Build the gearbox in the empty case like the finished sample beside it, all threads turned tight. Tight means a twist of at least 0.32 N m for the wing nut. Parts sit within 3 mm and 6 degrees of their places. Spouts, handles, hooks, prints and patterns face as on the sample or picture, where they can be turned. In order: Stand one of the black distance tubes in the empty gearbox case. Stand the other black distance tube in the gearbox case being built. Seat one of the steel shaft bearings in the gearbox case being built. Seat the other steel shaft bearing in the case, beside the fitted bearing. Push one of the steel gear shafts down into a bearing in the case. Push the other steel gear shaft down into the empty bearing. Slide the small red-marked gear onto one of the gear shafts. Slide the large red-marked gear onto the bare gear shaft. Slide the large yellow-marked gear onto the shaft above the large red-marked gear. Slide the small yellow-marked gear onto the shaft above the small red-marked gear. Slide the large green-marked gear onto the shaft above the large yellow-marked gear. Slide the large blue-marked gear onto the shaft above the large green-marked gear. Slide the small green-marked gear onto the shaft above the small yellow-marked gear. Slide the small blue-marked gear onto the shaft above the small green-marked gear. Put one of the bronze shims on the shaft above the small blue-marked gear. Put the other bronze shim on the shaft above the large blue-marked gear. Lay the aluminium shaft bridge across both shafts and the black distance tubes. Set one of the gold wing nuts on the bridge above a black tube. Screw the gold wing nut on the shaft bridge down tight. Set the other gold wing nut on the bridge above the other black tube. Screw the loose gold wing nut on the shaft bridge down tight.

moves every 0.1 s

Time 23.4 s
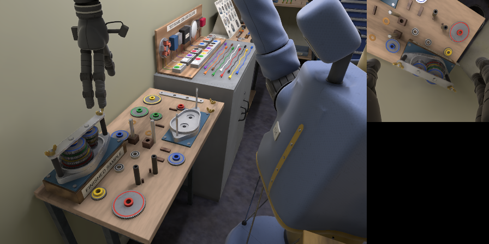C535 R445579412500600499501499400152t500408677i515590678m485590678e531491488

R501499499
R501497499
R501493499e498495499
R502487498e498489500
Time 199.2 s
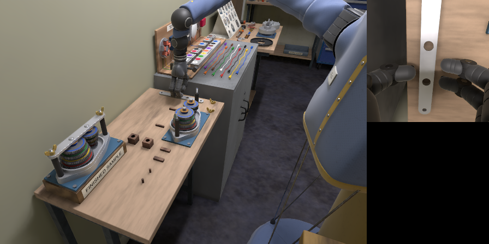C535 R498656535500600500461500408035t500470659i515528660m485528660e581532591

hold
hold
R501502498
R501506498500500501500e499503500
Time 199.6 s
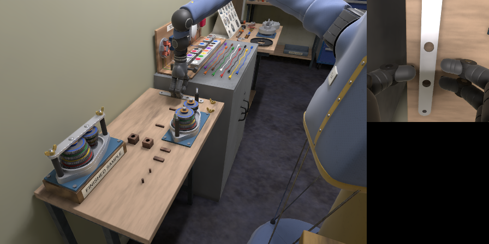C535 R498657535500600500461500408035t500470659i515528660m485528660e581532591

R500508499
R500506499t500504500i500496500m500496500
R501504499t500505500i500495500m500495500
R501502499i500495500m500495500
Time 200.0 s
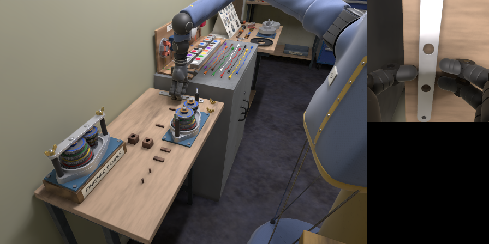C535 R498660535499600500461500408029t500473659i515525660m485525660e580533591

Rt500503500i500495500m500495500
Rt500503500i500495500m500495500
Rt500503500i500495500m500495500
Rt500498500i500500499m500495500
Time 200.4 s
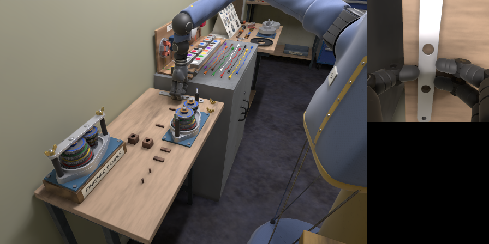C535 R498661535499600500461499408022t500476659i515520661m485520660e580534591

Rt500502498i500498499m500498499
hold
Rt500505498i500497499m500499499
Rt500504499
hold
R501497498m500498499
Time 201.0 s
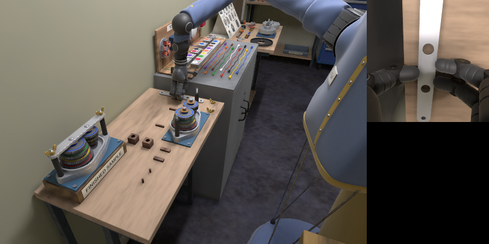C535 R498661535499600500461499408021t500476659i515519660m485519660e580534591

R501495498
R501492499
R501488499t500504498i500496499m500497499
R501483498501499500500
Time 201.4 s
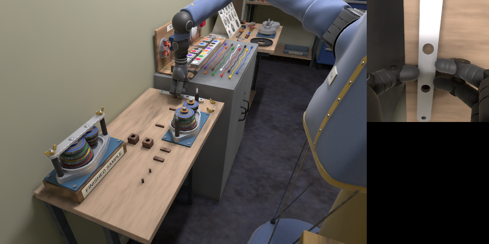C535 R498658535499600500461499408021t500476659i515519660m485519660e581533591

R501477496501498500500t500505498i500495499m500496499
R501469491500494500500e503484497
R502464485500490500500t500507497i500494497m500495498
R504464478500485500500
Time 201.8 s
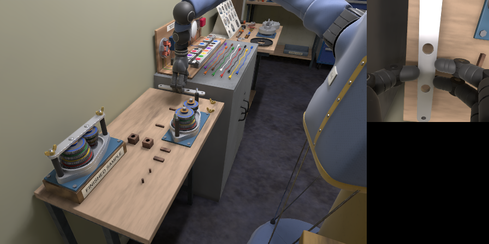C535 R498647532499600500469500405020t500476659i515519661m485519660e582526590

R504469475500483499500t500508496i500493496m500494497
R504474474500482499500
R503477473500481500500t500509496i500492497m500493497
R504480473500481500500e492486490
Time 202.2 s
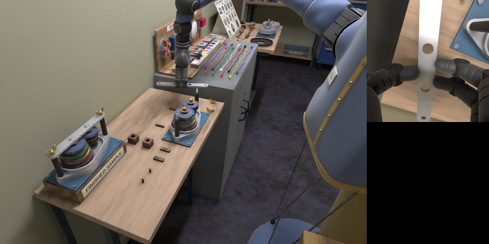C535 R500635521499600500496500400020t500476659i515519660m485519660e580520587

R504482474500482499500t500510495i500491496m500492497e491485489
R504483474500482499500
R504485474500482500500t500512494i500491495m500492496
R504486474500482500500
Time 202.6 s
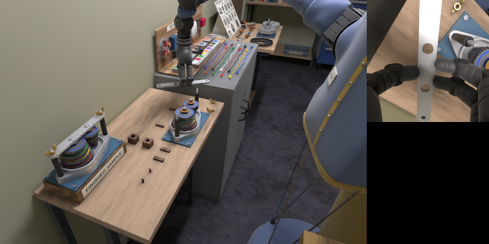C535 R501630512499600500519500402020t500476660i515519661m485519661e576513582

R504487474500482500500
R504488473500481500500t500513493i500490494m500491495
R503489473500481500500e490489489
R504489474500482499500e490489489
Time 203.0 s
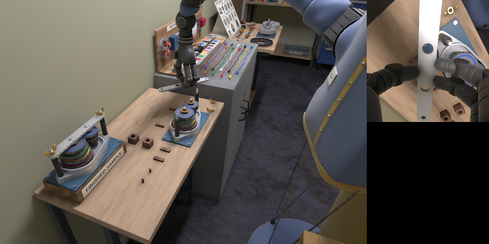C535 R502624499499600500549501413020t500476660i515519660m485519660e571509577

R504490474500482499500t500514492i500489494m500490495e490491489
R504492474500482500500e490493489
R504493474500482500500t500515491i500488494m500489495e489493489
R504494473500482500500e488494488
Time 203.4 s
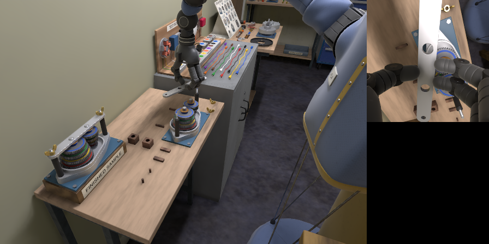C535 R504622490499600500568501427020t500476660i515518660m485518660e566504571

R504496473499482500500t500516490i500487493m500488494e489495488
R504498474499482499500
R504499476500483499500
R504503478500485500500t500518490i500486493m500487494
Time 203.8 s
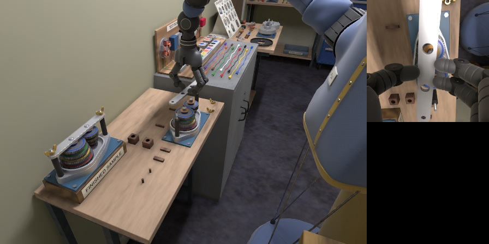C535 R505621478500600500587500450020t500476660i515518660m485518660e560501564

R503506482500488500500
R502508489500493500500t500519489i500485492m500487493
R501508494499496500500
hold
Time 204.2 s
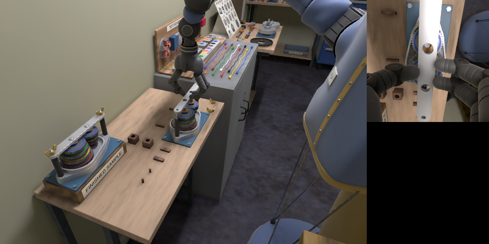C535 R506624473500600500592500462020t500477660i515519660m485519661e556502561

R501500499t500520487i500484491m500485492
hold
hold
R501499499501501501500
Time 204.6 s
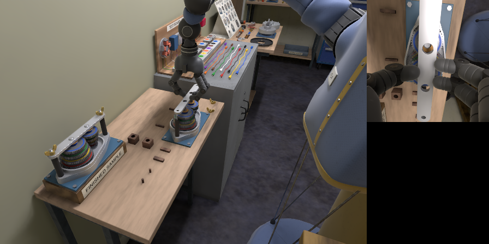C535 R506625473500600499592499462020t500477660i515519660m485519661e556503562

R501499499502501502500
R500501499502501503500
R500504499501501503500
R501507499501501502500
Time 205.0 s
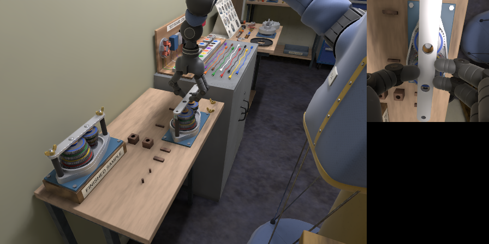C535 R505626473497600501592504460020t500477660i515519660m485519661e555503561

R501508499
R500509499
R501510499e497506501
R501509499
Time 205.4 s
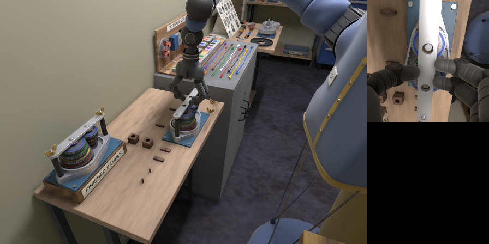C535 R505631473496600502592504460020t500477660i515519660m485519661e553505561

R501506498
R501503498500500501500
hold
R501498499
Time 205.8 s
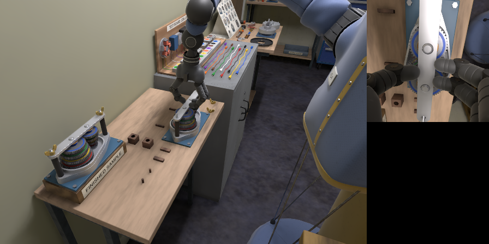C535 R505633473495600502592505460020t500477660i515519660m485519660e553506561

hold
Rt500518489i500486492m500487494
Rt500508496i500494497m500494498
R501497499t500499500i500501500m500501500
Rt500498500i500502500m500502500
R501497499t500496500i500504500m500504500
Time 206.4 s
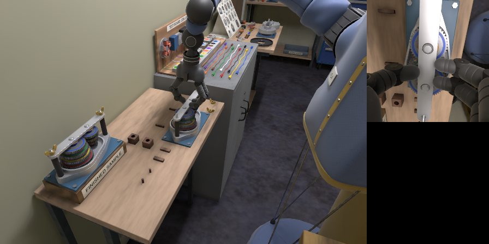C535 R505632473495600502592505460021t500476660i515519660m485519661e553506561

Rt500494500i500507500m500507500
Rt500496499i500506500m500506500
Rt500499499
hold
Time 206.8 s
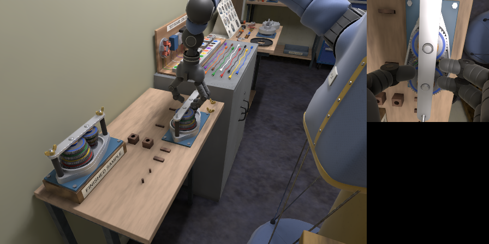C535 R505632473495600502592505460032t500471659i515526661m485526661e553506561

Rt500501499
R501495498
R501490499t500504500i500497500m500497500
R503485502500498500500t500505499i500497499m500497499
R506484507500495500500t500501500
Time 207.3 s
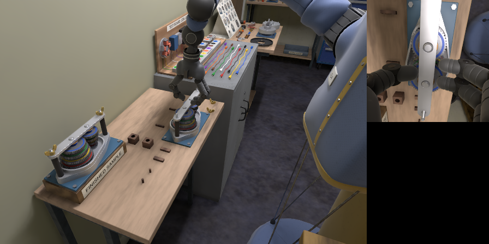C535 R506629474495600502592505461027t500475658i515524660m485524660e555504562

R510484514500490499500t500503498i500496498m500496498
R514486519500486499500t500500501i500499500m500499500e526495519
R516488523500484499500t500503499i500497499m500497499
R518490525500482499500t500500501i500501501m500501501
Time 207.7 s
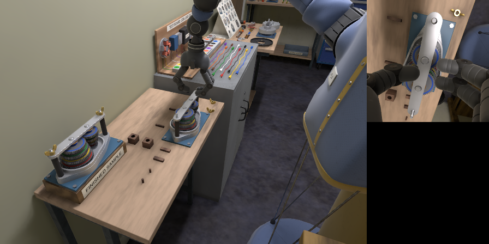C535 R511623482496600500598504479023t500476658i515522659m485522659e565502569

R519493526501482499500
R518495527501482499500i500501501
R518497526501482499500e530506522
R518500526501481499500e530507521
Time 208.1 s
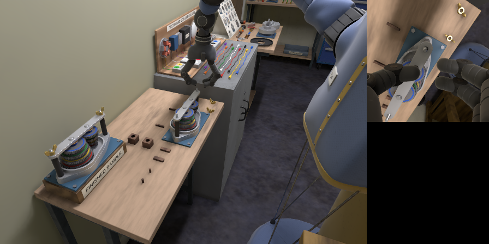C535 R519622494497600499600503506024t500476659i515522660m485523660e578504579

R518502525501481499500e529510522
R519505525501482498500e528512522
R519508525501482499500e527515520
R518513526501481499500e527518520
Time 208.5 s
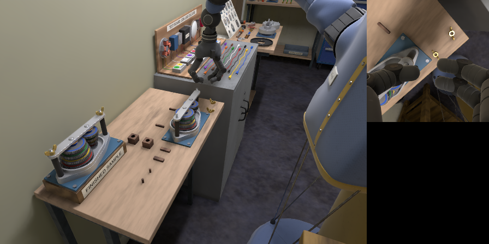C535 R527624505498600499594502534024t500476659i515522660m485523660e590508587

R518519527501482499500e525522519
R519526526501482499500e523525519
R517535523501484499500e517528517
R514542519501487499500e511528514
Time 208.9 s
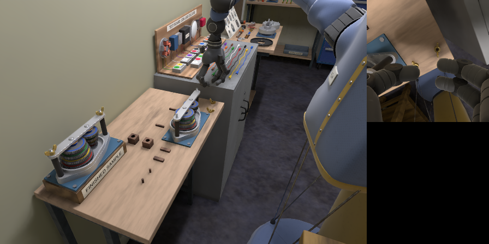C535 R534636516500600499582501557024t500476659i515522660m485523660e599518595

R509541512501491500500
R505535506501495500500
R503526501
R502517499
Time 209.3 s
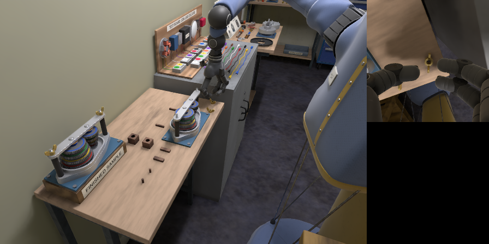C535 R536652520501600500576499564024t500476659i515522660m485523660e598527597

R501507499500500501500
hold
hold
hold
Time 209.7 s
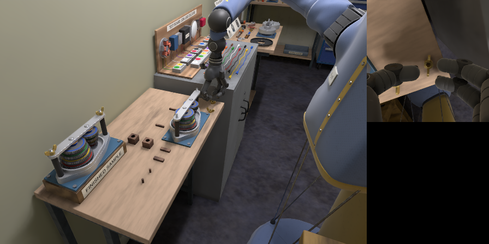C535 R536654520500600500576500564024t500476659i515522660m485523660e598528598

hold
hold
R501502498
R501506498
R500511499e498513502
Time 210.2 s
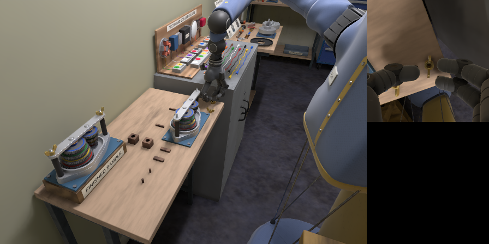C535 R536656520500600500576500564024t500476659i515522660m485523660e597529597

R500514499e500520505
R501512499e500520504
R502508499t500505500i500496500m500496500e502511503
R501504499i500495500m500495500e501506501
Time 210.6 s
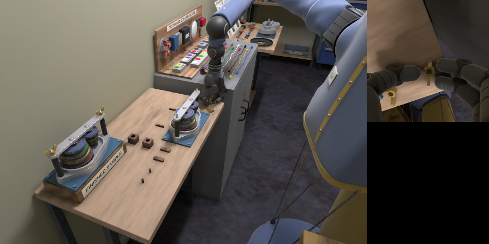C535 R536661520500600500576500564020t500479659i515521660m485521660e596535598

R501502499t500505500i500495500m500495500
Rt500503500i500495500m500495500
R501500499t500503500i500495500m500495500
Rt500503500i500495500m500495500
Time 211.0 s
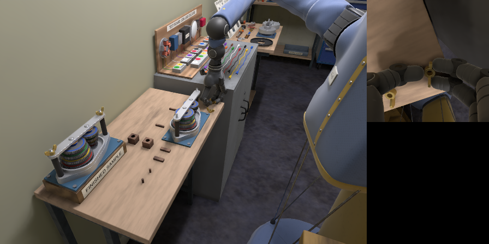C535 R536662520500600500576500564009t500483659i515515660m485515660e596535599

Rt500503500i500495500m500495500
Rt500499500i500499500m500499500
Rt500501498i500499498m500499498
Rt500503497i500498498m500498498
Rt500504497i500497498
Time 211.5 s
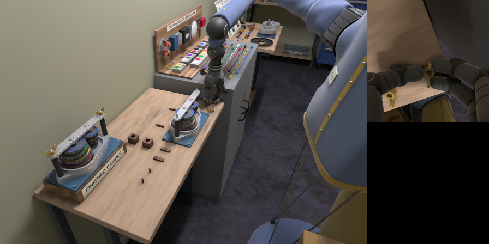C535 R536662520500600500576500564008t500483658i515513660m485513659e596535599

Rt500504498m500497499
hold
Ri500497499
R501497498
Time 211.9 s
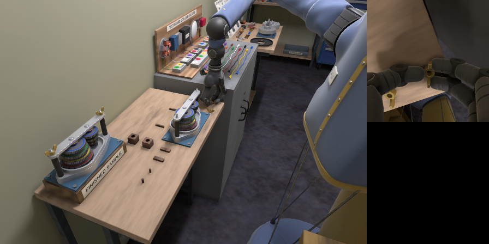C535 R536662520500600500576500564007t500484657i515513660m485513660e596535599

R501494498t500504499i500496499m500497499
R500491499
R500488499
R501482499
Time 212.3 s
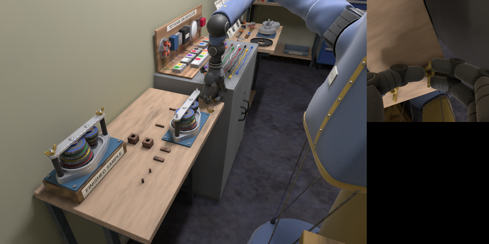C535 R536658520500600500576500564006t500484658i515513660m485513660e597534599

R500474499
R499463497500499500500e510484499
R498454494501498500500e508478497
R493451485501495500500e498474492
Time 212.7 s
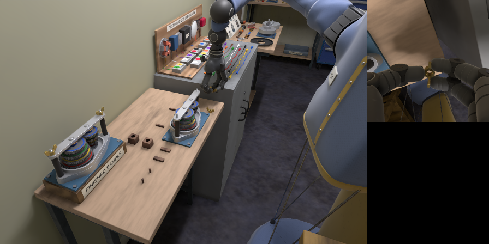C535 R536642519499600500575500566006t500484658i515513660m485513660e600527598

R487453476500491499500e487471487
R481459467500487499500i500496498m500496498e475469481
R478466460500485500500e467471476
R476473456500484500500e462474473
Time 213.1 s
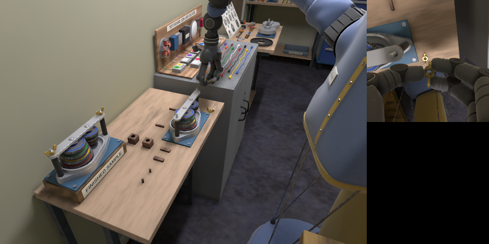C535 R527626504499600500561500579006t500484658i515513660m485513660e590513589

R475478454500483500500e460478470
R474484453500482500500e459482468
R474489452499481500500e459485466
R472491451499481500500e459488466
